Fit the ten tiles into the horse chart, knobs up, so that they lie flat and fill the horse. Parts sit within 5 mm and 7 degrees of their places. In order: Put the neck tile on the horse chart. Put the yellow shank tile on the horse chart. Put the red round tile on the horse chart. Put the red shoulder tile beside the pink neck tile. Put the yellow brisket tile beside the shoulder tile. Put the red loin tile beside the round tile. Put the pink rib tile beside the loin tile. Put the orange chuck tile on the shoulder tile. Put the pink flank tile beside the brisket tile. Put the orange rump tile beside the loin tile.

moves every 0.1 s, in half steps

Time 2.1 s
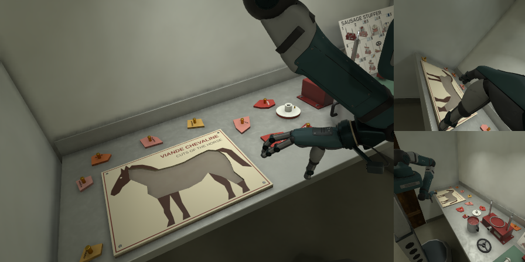C535 R541616370454588513419453534096t515488623i524605624m506606625e531520378

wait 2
Ri501500500
Ri502500500m501500500
Rm502500500
Rm502500500
hold
Ri501500500
hold
Rt500501500i500499500m500499500
R501496512500504500500t500511501i500485501m500488500
R503492530500512502500t500513501i500485501
R505484556502522504500t500514501i500488500m500488500
R509480571502526504500t500513500i500489500m500488500
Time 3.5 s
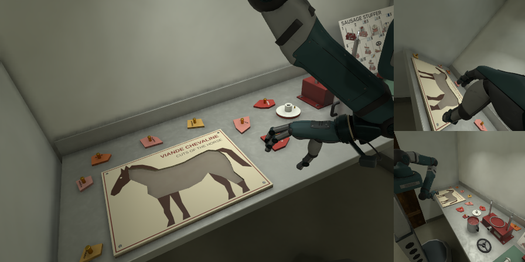C535 R541614378455587519423451542073t515503625i524589625m506592625e533519385

R507486552502518502500t500513500i500488500m500488500
Rt500512500i500488500m500488500
Rt500510500i500495500m500488500
R500500500t500503500i500495500m500495500
Rt500502500i500497500m500496500
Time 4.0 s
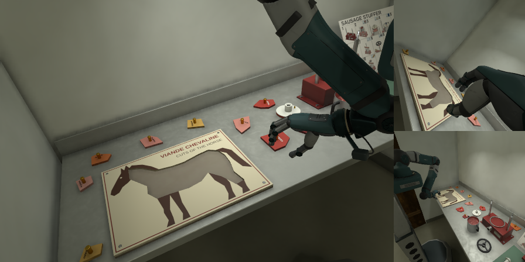C535 R542613383456587522426451546044t515517625i524575625m506576625e536516391

Rt500501500i500498500
R501500506500502500500t500502500
R502498522502508502500t500509499i500495500m500495499
R504496546502516504500t500501500i501500500m500499500
R511494573505524506500t500499500i500501500m500501500
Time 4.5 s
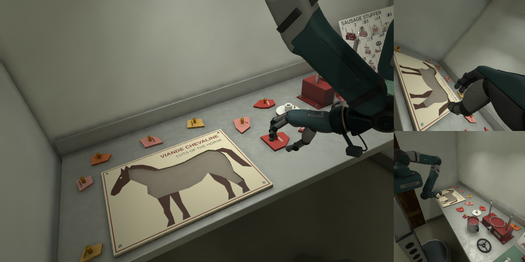C535 R543612389456586527431449551036t515522624i524572625m506572625e538516395

R517492593505530506500
R526490608507536505500
R535488619509538507500
R546484622511538507500
R554482619511538505500
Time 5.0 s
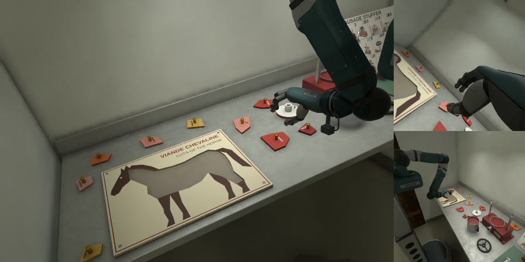C535 R551609419462581545453441566040t515519624i524574626m506574625e555510415

R561482617510536503500
R567480612510536503500
R573476610511534505500
R578476605512532503500
R582472601512532503500
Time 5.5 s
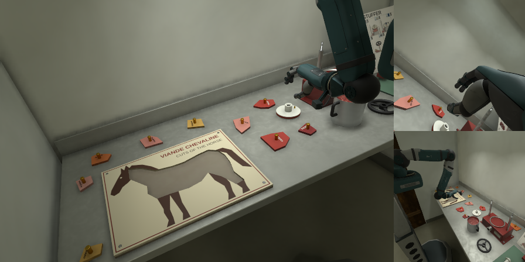C535 R569603448476575562476433570040t515519624i524574626m506574625e577503429

R584470597512530503500
R583468589512526501500
R578468579512524499500
R566472564510518499500
R553476549510514499500
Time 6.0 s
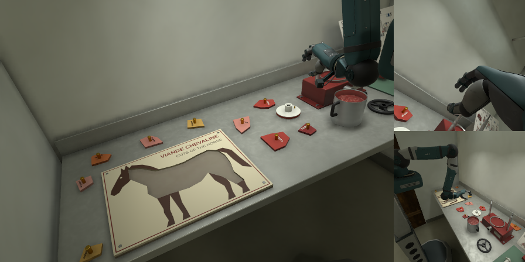C535 R588595468489568573491427567040t515519624i524574626m506574625e596495434

R535482535506510499500
R522488522504506500500
R513492511
R506496503502502500500
hold
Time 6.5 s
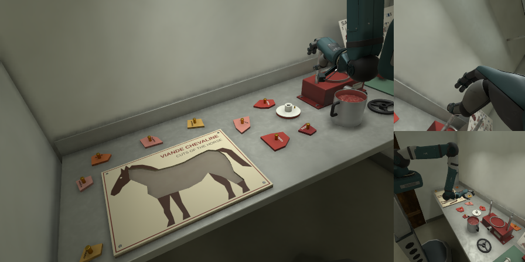C535 R592593472492566575493425565040t515519624i524574626m506574625e600493434

hold
hold
B502500504
B506500516
B512500533
R496502502 B518501549
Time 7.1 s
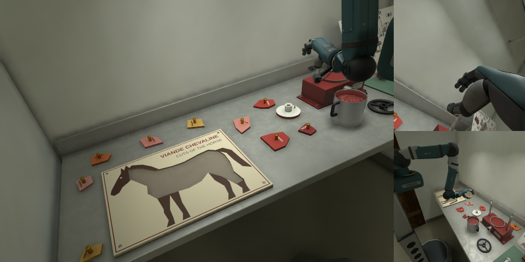C535 R585593473489566575491424565040t515519624i524574626m506574625e594493435

B522501560
R496500500500500500500 B525502568
B527502572
B527502573
B526502568
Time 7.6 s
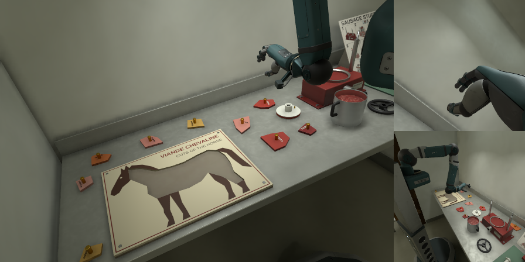C535 R545593471471566570475424561040t515519624i524574626m506574625e563493437

B523501561
B518501548
R502500500 B513501535
B507500519
R502500500
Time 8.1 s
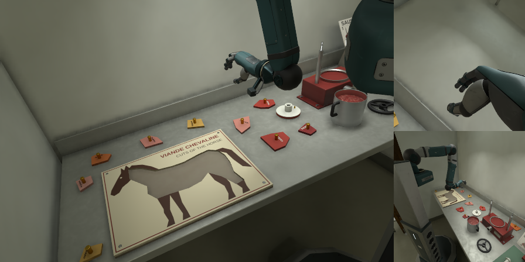C535 R519593465460566564466425556040t515519624i524574626m506574625e543493434

R504500500
hold
R500500500
hold
hold
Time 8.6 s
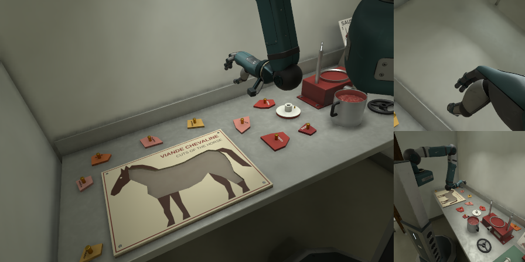C535 R519593465461566564466425556040t515519624i524574626m506574625e543493434

hold
R500502500
R500510500e500510500
R500524500e500524500
R500538500e500538500
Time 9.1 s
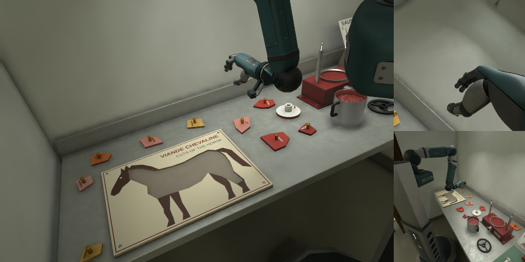C535 R520595465461566564466424556040t515519624i524574626m506574625e543496434

R500550500e500550500
R500556500e500556500
R500552500e500552500
R500548500e500548500
R500544500e500546500
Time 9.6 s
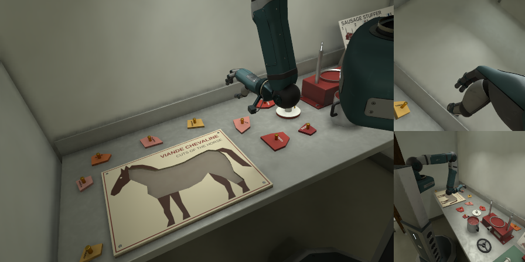C535 R519609465460566564466424556040t515519624i524574626m506574625e543509434

R500542500e500542500
R500540500e500540500
R500540500e500540500
R500534500e502534500
R500524500e502522500
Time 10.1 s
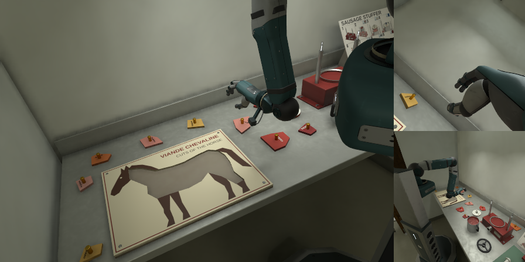C535 R519619465460566564466424556040t515519624i524574626m506574625e543520434

hold
hold
hold
hold
hold
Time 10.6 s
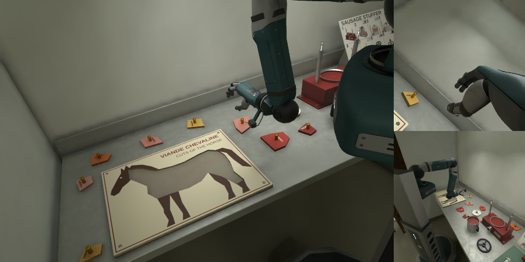C535 R519620465461566564466425556040t515519624i524574626m506574625e543521434

R500500500499498488500
R500502504498496474500
R499504506496494458500
R497506508495490444500
R497506508494484434500
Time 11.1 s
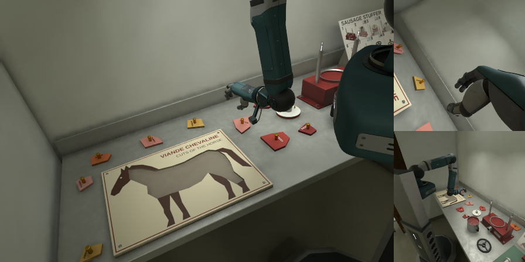C535 R520622466481577561440442555040t515519624i524574626m506574625e543511432

R497506508493478426500
R497508510491472425500
R499508510491468427500
R499510510489462431500
R499510508488458433500
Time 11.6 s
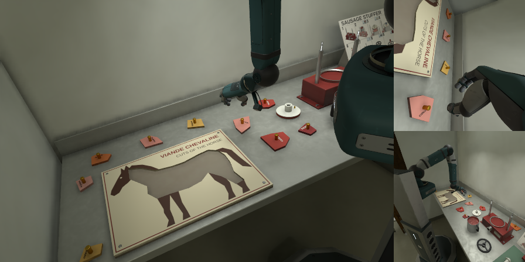C535 R521625469517581556406497534040t515519624i524574626m506574625e544494427

R499512508486456435500
R501512508484452437500
R501512508482448441500
R503512508479446446500
R503512508477444448500
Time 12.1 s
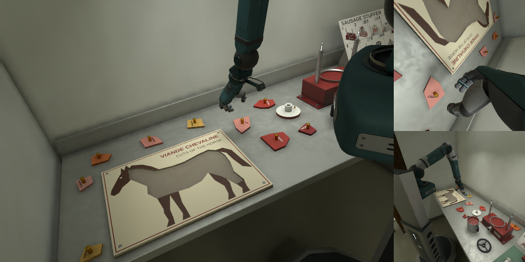C535 R522628471533575557413548487040t515519624i524574626m506574625e545489424

R505512508473442452500
R507512509472440456500
R507510509468438461500
R509510511465438465500
R509510511463438469500
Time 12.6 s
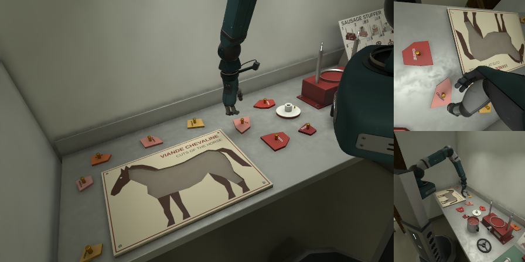C535 R524630474529579554457561434040t515519624i524574626m506574625e544496427

R509510511462440476500
R507508511460446482500
R505506512462454485500
R505506510469462491500
R503506506478474496500
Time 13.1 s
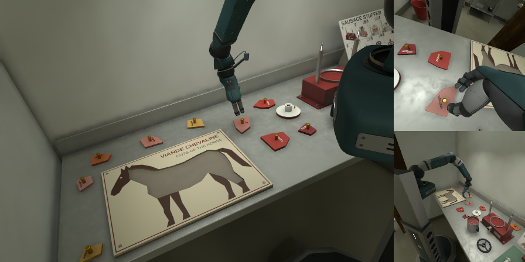C535 R525633476520590538500539408040t515519624i524574626m506574625e543509432

R502504502486482497500
R500502500492490499500
R498500500496496498500
hold
hold
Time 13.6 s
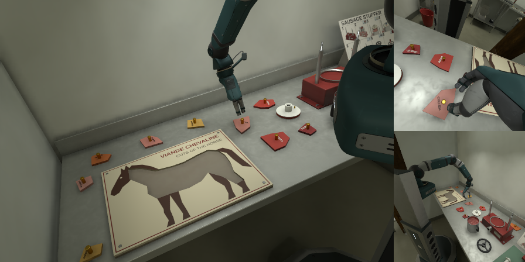C535 R525633476519592534506533406040t515519624i524574626m506574625e543513433

R500500500500500500500
hold
R500504500t500505500i500495500m500495500
R502522504500502500500
R505544510500504500500t500505500i500495500m500495500
R507564515500508498500t500504500i500494500m500495500
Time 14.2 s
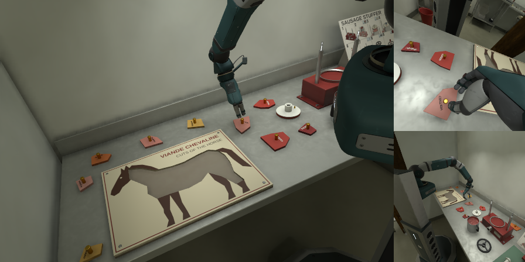C535 R526639478520592533504533406029t515525624i524568626m506569625e543518433

R508572517502508498500t500504500i500495500m500495500
R510566517502506500500t500504500i500494500m500495500
R509554515502504500500t500504500i500494500m500495500
R507536511t500504500i500494500m500495500
R505522508502502500500t500504500i500494500m500495500
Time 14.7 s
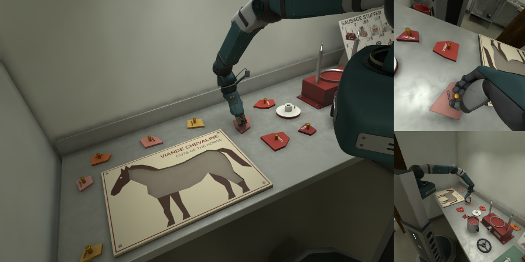C535 R528653481522592532500533406015t516530624i524559626m506561625e545535435

R500510504t500505500i500494500m500495500
Rt500505500i500494500m501500500
Rt500501499i500495499m501500500
R500504502500500500500t500505498i499498498m500498499
R500502500t500509497i499498498m500496499
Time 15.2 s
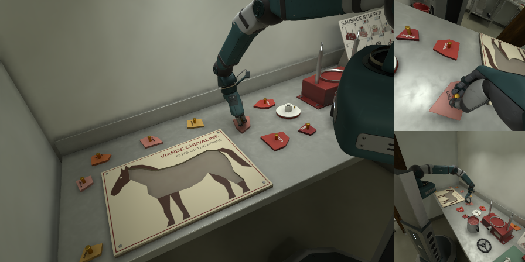C535 R528654482522592533499534406009t516531624i524553625m506558624e545537435

hold
hold
R498496500
R498490500
R498474498
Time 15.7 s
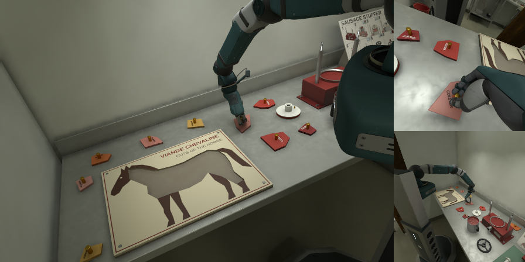C535 R528652482522592533499534406008t515533624i524554625m507558625e546536435

R496456496
R487430491504504500500
R476412484508510497500t501504499i499497499m499495498
R455408470514520497500
R435414454520528496500
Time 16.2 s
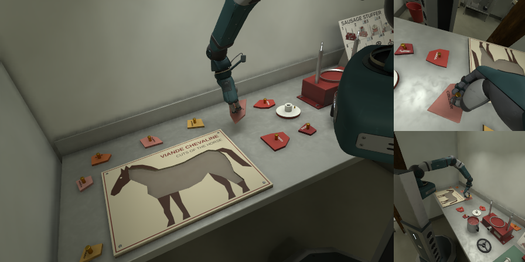C535 R521633477527589538491541409005t516535624i523554625m506557625e542516433

R416434442524538498500
R408456436526544500500
R405474435526548504500
R405482435527550509500
R406490437525552514500
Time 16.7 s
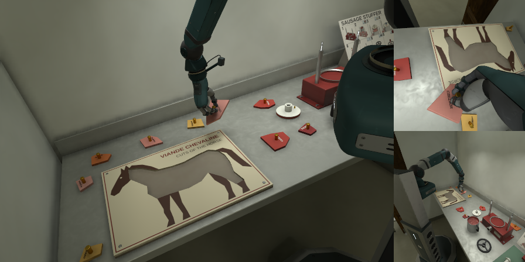C535 R498623460541580543456559433005t516535624i523554625m506556625e531501419

R406496437522554518500
R404502437518554520500
R406504437514554525500
R406506439511554529500
R406508439507556531500
